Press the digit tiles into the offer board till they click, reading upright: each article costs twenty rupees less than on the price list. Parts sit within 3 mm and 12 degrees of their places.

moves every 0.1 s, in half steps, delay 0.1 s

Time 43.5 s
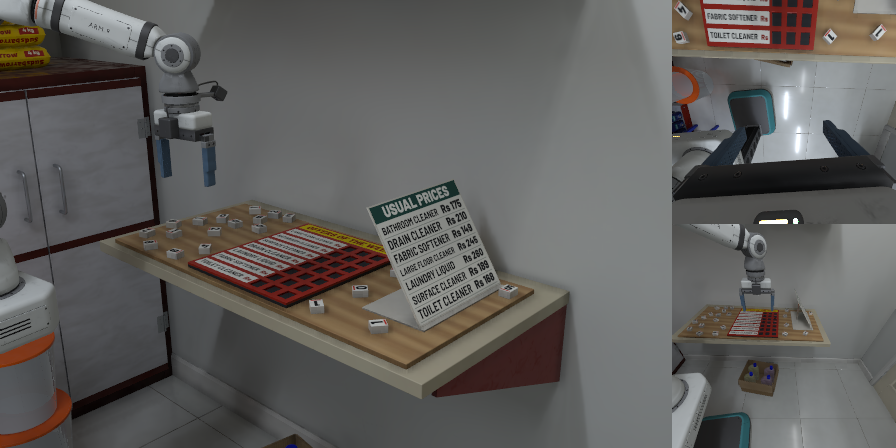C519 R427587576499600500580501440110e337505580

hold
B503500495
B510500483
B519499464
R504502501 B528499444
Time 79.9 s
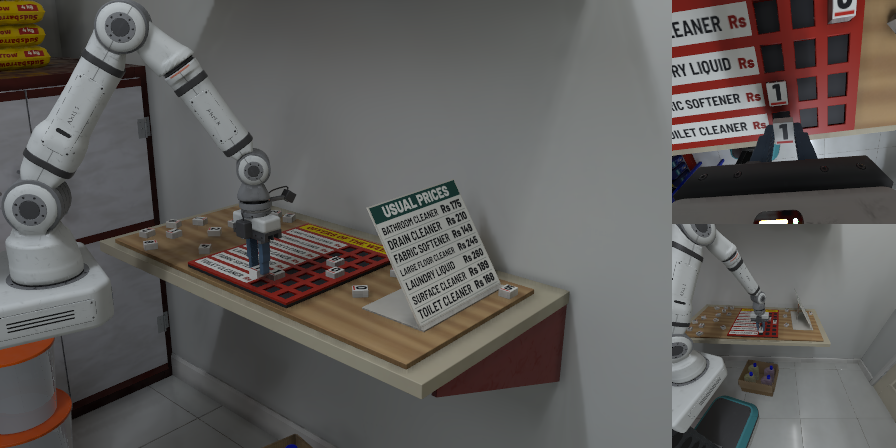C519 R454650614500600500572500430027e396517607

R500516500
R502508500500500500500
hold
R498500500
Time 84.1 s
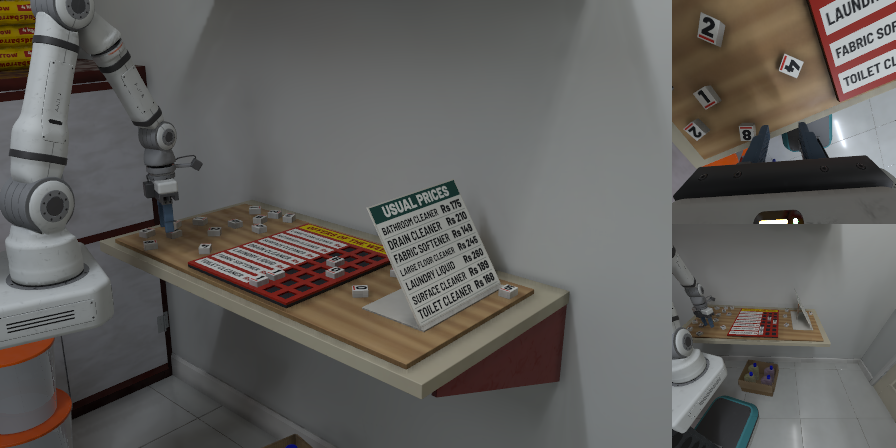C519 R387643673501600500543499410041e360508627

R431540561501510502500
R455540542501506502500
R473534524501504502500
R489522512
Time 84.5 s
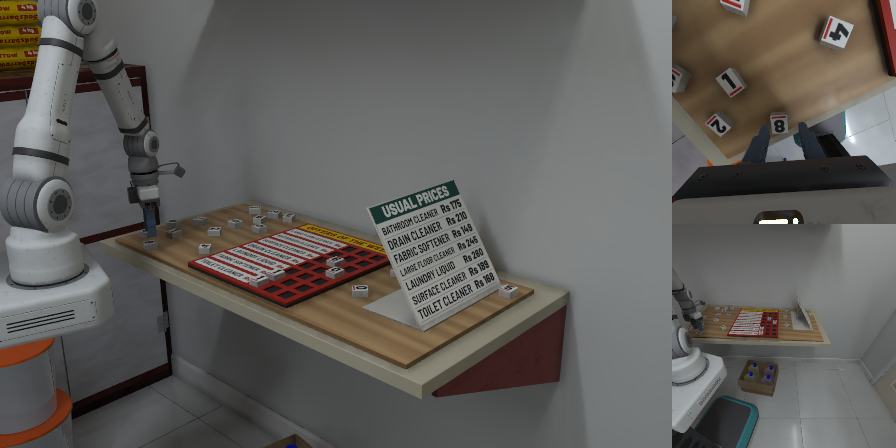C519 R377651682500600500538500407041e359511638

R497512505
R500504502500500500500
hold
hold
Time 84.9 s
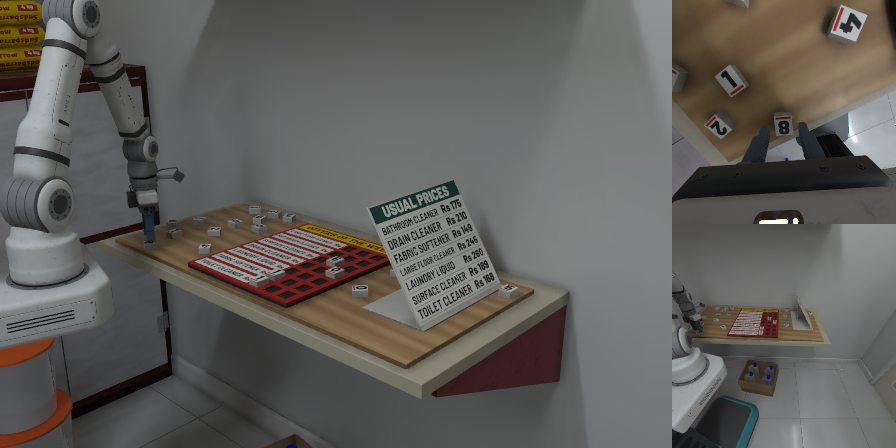C519 R376652682500600500538500407041e360512640

R500516500
R501528502
R501528502500502500500
R500516502500502500477
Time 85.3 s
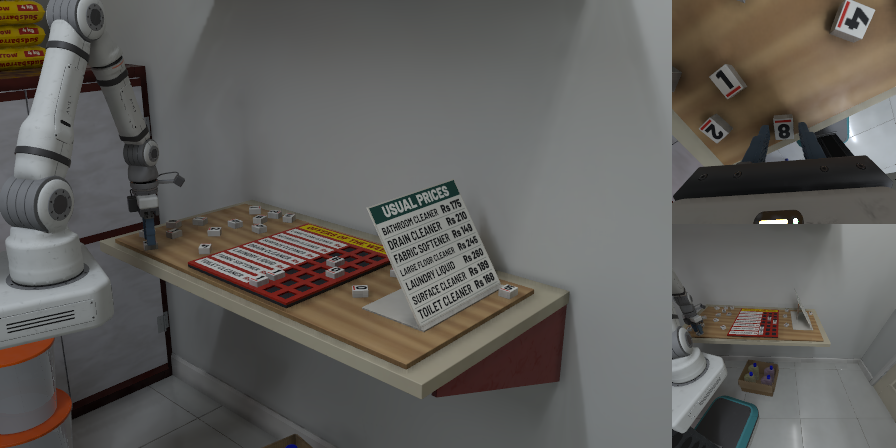C519 R376656683500600500537500407041e361514644

R499506498
R500504500
hold
hold
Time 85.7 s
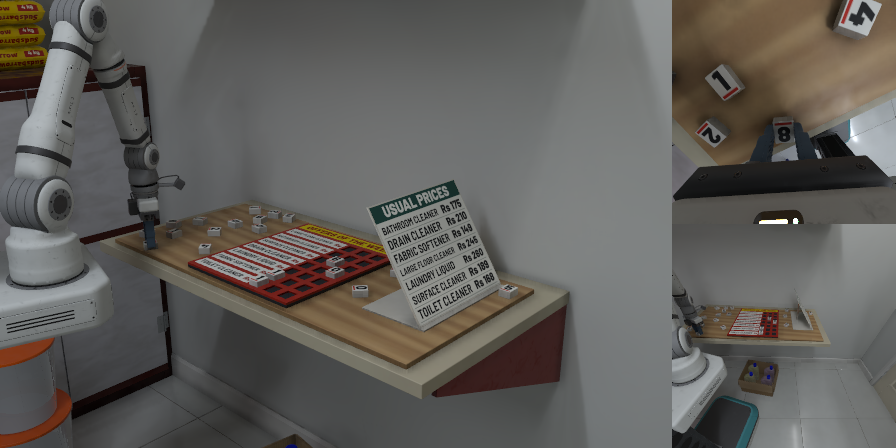C519 R376657683500600500537500407027e361515645

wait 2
R500480500
R505458497500502500500
R521442480500516500500
R542442463500534500500
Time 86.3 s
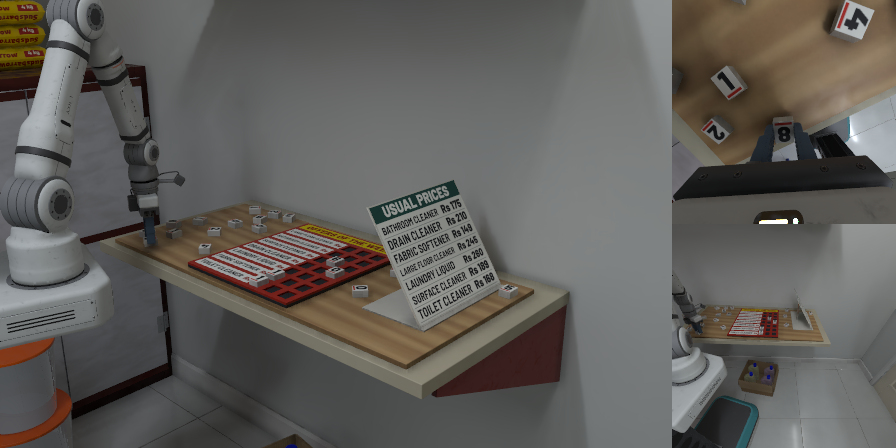C519 R377652682500600500535500406027e360511638

R563452443500552500500
R577466430500564500500
R585478424498570500500
R586484424498570500500
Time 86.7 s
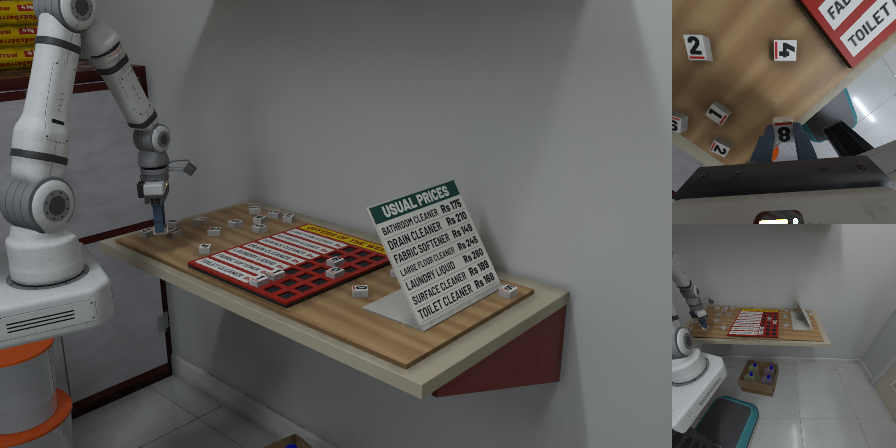C519 R390643670499600501498501400027e362507625

R586490424499570498500
R585494422499570498500
R585496422499570498500
R586498424498570500500
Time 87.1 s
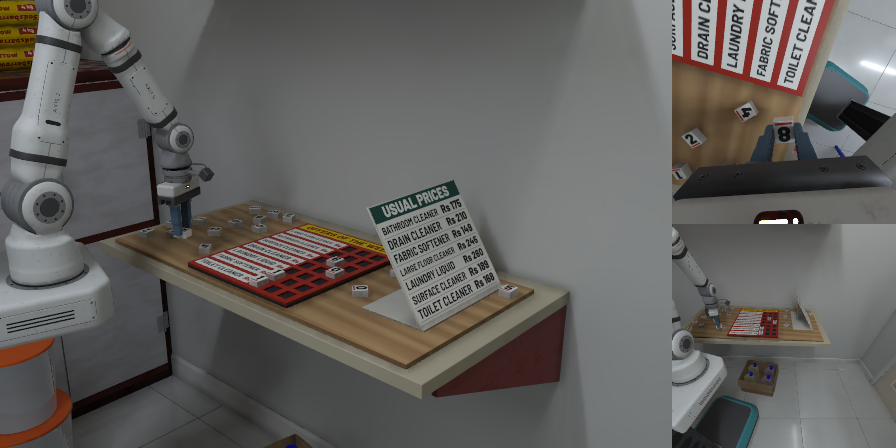C519 R407641655499600500450500413027e367507618

R586500424498570500500
R586500424498570500500
R587500422499570498500
R587500422500570498500
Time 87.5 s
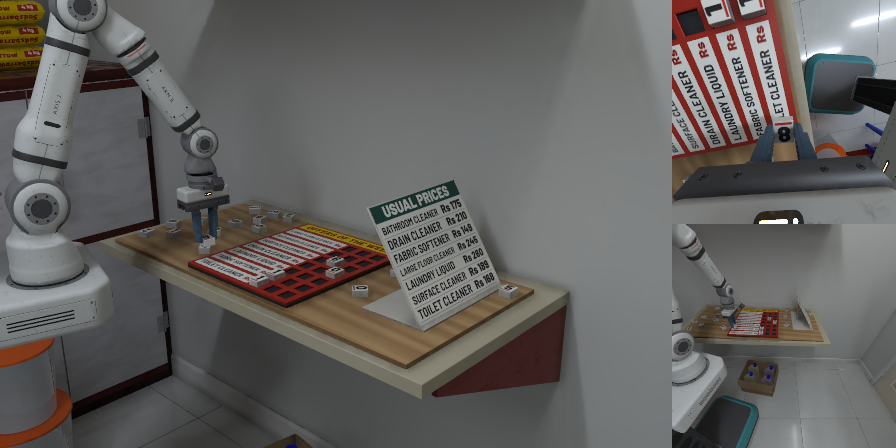C519 R425640639499600500415500448027e374508614

R586502424500572500500
R586502424498572500500
R586504424498570500500
R586504424498570500500
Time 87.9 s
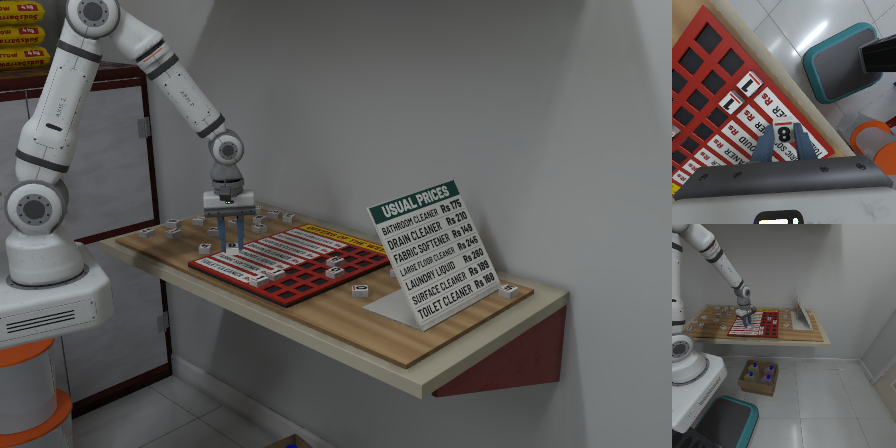C519 R442641623499600500400499496027e385511609

R586508424498570500500
R586514424499570498500
R581522429500566498500
R573530436500560498500
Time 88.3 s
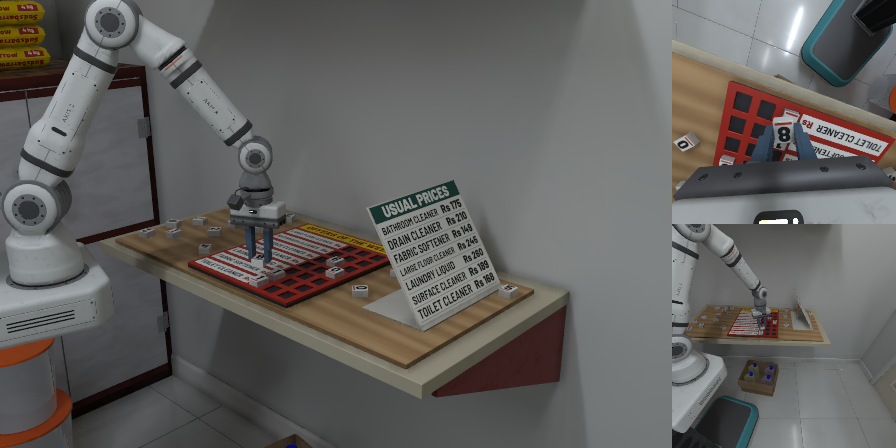C519 R459643608500600500410500544027e397517603

R557532450498546500500
R540530464498532500500
R521526482500516500500
R508522494500506498500
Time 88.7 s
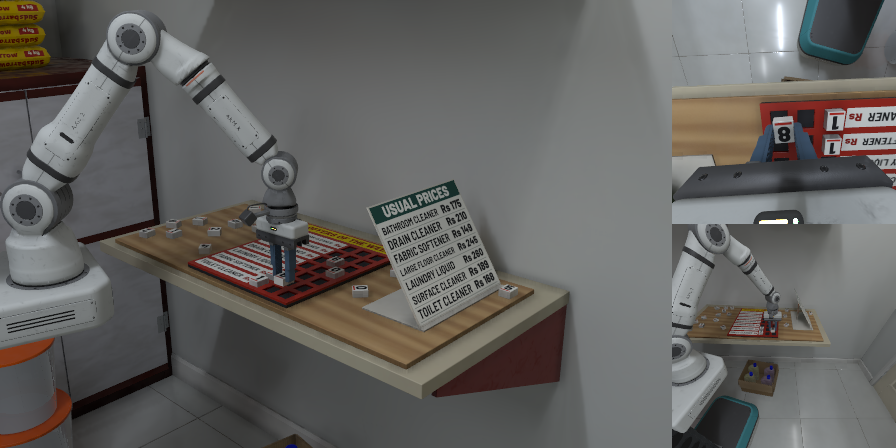C519 R470649598500600500428500569027e406524599

R500516500
R498510501
hold
hold
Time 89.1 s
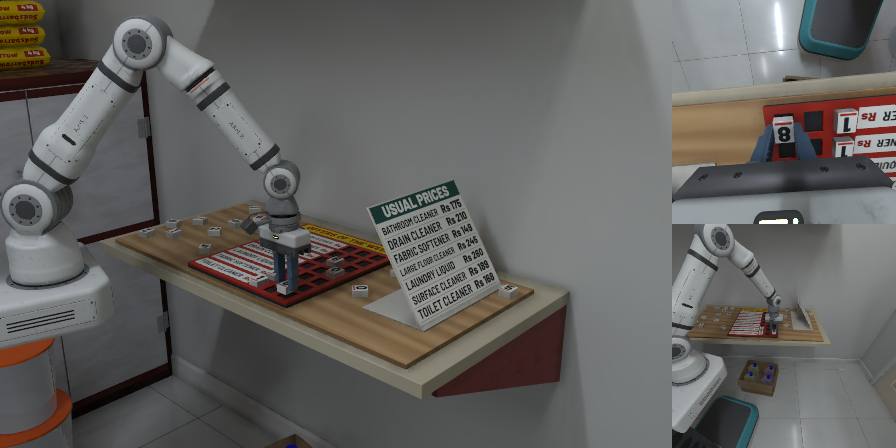C519 R470652598500600500428500570027e407524599

hold
R500504502
R498512501
R498522501
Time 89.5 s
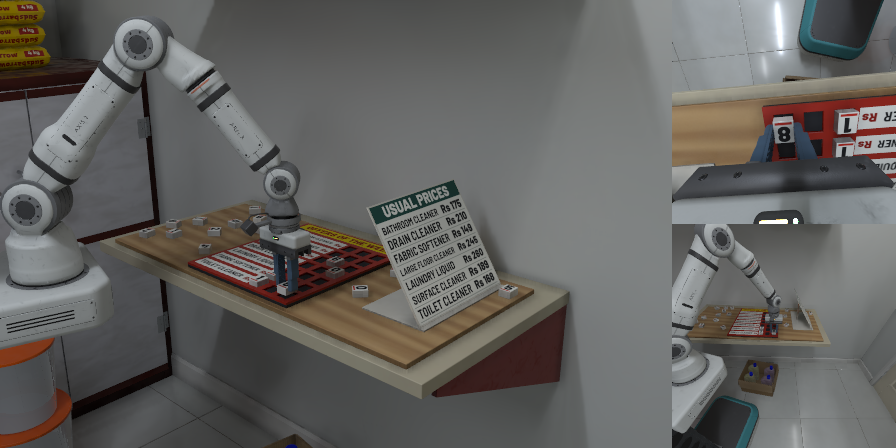C519 R470653598500600500428500570027e407525599

R498528500
R500528500
R500528502
R500514502
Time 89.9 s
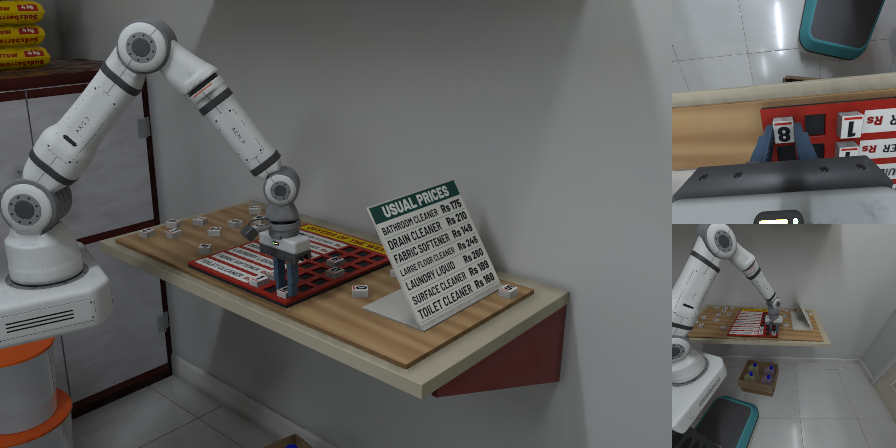C519 R470655598500600500428500570027e409526599

R500500502
R500496502
hold
hold
R500498502500498500510
